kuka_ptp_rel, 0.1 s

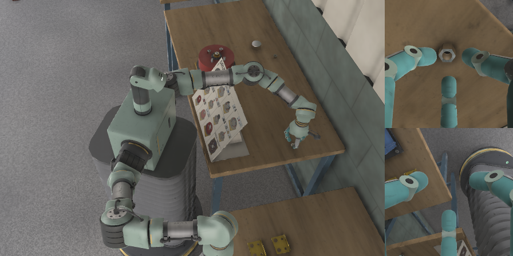R joints 153 54 -145 90 -95 112 5, 443 -429 323, 1 1 -100, -93 36 0, 50, tips 0 -33 147, 28 16 147, -28 17 146. L joints 98 29 -125 54 -89 82 -86, 636 311 46, 0 0 -100, 15 -99 0, 32, tips 0 24 146, 21 -12 147, -20 -12 147. Torso joints 336. Base. Camera 492 -825 1518, -19 58 -80, 95 31 0

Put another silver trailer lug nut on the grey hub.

R: GRIP(50.3)
L: PTP_REL {A1 -0.74, A2 -0.10, A3 0.14, A4 -0.46, A5 0.02, A6 -0.48, A7 -0.09}
L: GRIP(31.5)
